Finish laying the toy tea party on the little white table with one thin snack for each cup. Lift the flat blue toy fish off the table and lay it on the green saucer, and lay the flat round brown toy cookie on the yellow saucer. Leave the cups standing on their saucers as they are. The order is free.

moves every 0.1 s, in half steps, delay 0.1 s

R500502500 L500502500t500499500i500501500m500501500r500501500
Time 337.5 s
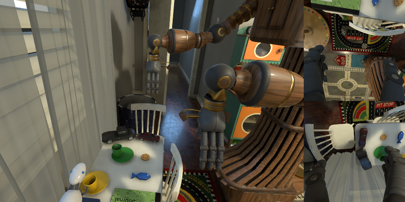C525 R502574461500600500496500400126t500425645i523574647m500574647r477574647e584505482 L544587354500600500504500600126t500576645i523426647m500426647r477426647e630533354

R498498500 L492496505500510500500t500491500i500509500m500509500r500509500
R494490503 L479486512500524500500t500488500i500512500m500512500r500512500
R490484505 L471478515500536500500t500489500i500511500m500511500r500511500
R489480507 L470476517500546500500t500491500i500511500m500511500r500511500
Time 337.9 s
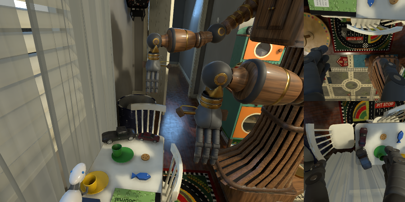C525 R501572462500600500496500400126t500425645i523574647m500574647r477574647e583504482 L541584356500600500520500598110t500565645i523438647m500438647r477438647e626533356

R489478507 L470478517500550500500t500493500i500511500m500511500r500511500
R489476507 L473482515500548500500t500494500i500511500m500511500r500511500
R489476507 L475482513500548500500t500494500i500511500m500511500r500511500
R487472507 L475482514500550500500t500493499i500511500m500511500r500511500
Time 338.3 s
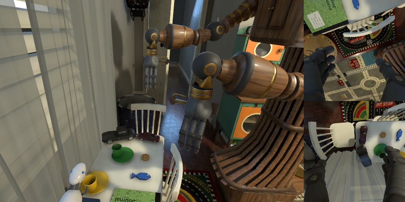C525 R499567463500600500496500400126t500425645i523574647m500574647r477574647e582502483 L535580359500600500551500586092t500558646i523449647m500449647r477449647e621533359

R487470509 L477484512500550500500t500492499i500511500m500511500r500511500
R487470509 L477484512500548500500t500491500i500511500m500511500r500511500
R487468507 L477484512500548502500t500490500i500505500m500505500r500505500
R487466507 L479484512500550502500t500490500i500505500m500505500r500505500
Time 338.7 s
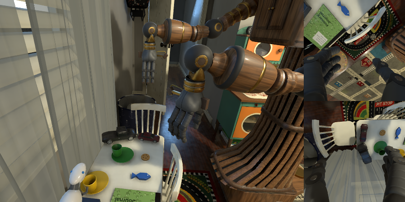C525 R496560465500600500496500400126t500425645i523574647m500574647r477574647e580499484 L529576362500600500579500561070t500550645i523462647m500462647r477462647e615532362

R487466509 L481486510498550500500t500490500i500504500m500504500r500504500
R487464509 L479486512498548500500t500491500
R489464509 L479486512500548500500t500498499i500503499m500503499r500503499
R489462511 L481486510500550500500t500490498i500507499m500507499r500507499
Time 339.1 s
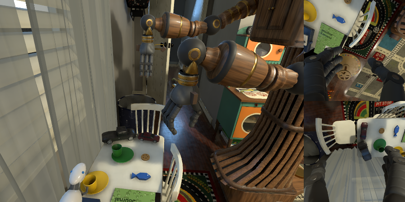C525 R493552467500600500496500400126t500425645i523574647m500574647r477574647e577495485 L525572364499600500596501527056t500539645i523466647m500466647r477466647e610531366

R489462511 L481486510500550500500t500498500i500501500m500501500r500501500
R489460509 L481486512500548500500t500491499i500504500m500504500r500504500
R489460509 L479486512500548500500t500499500i500497500m500497500r500497500
R489460511 L479486510500550500500
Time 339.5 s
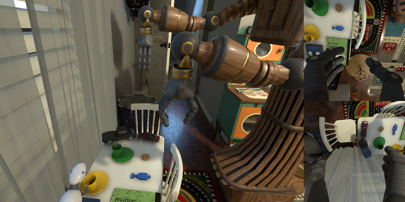C525 R490543469500600500496500400126t500425645i523574647m500574647r477574647e574491486 L520569367500600500599500489046t500533644i523470646m500470646r477470646e605529368

R491460511 L481486510500550500500
R491460509 L481486512500548500500
R493460509 L481486512500548500500
R495460509 L479484510500550500500
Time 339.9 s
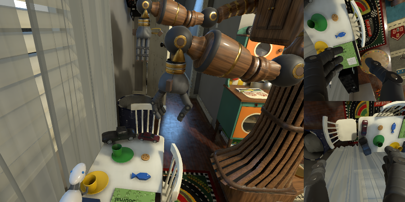C525 R488533471500600500496500400126t500425645i523574647m500574647r477574647e572486488 L516565369500600500588500453049t500534644i523467646m500467646r477467646e600527371

R495462509 L479484510500550502500
R495462509 L479484512500550502500
R495462511 L477484512500548500500
R495466513 L475484514500548500500
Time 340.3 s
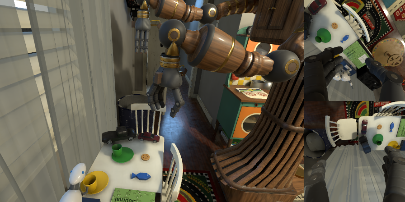C525 R486523473500600500496500400126t500425645i523574647m500574647r477574647e569481489 L510561371500600500560501420050t500534644i523467646m500467646r477467646e594523374

R495468511 L476482516500550500500
R499468508 L475482514500550500500
R499468506 L473480515500550500500
R499470506 L471478515500548500500
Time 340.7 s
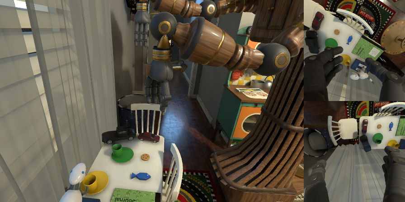C525 R486517475500600500496500400126t500425645i523574647m500574647r477574647e568478490 L505557374500600501531501405050t500534644i523467646m500467646r477467646e590520376

R500472504 L469476515500544500500
R498474504 L469476515500540500500
R498478504 L471480515500528502500
R501482506 L477484512
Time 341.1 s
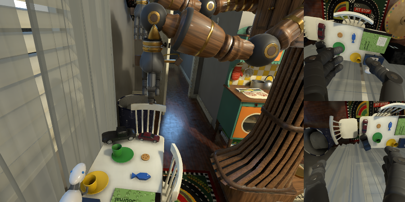C525 R485510476500600500496500400126t500425645i523574647m500574647r477574647e567474491 L498551378500600501498501400050t500534644i523467646m500467646r477467646e583514380

R502486504 L487488507
L494496505
R500500500
hold
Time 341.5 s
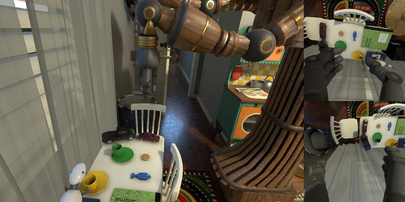C525 R485508477500600500496500400126t500425645i523574647m500574647r477574647e567473491 L496549379500600501496501400050t500534644i523467646m500467646r477467646e579511382

hold
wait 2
R502504502 L502504498
hold
hold
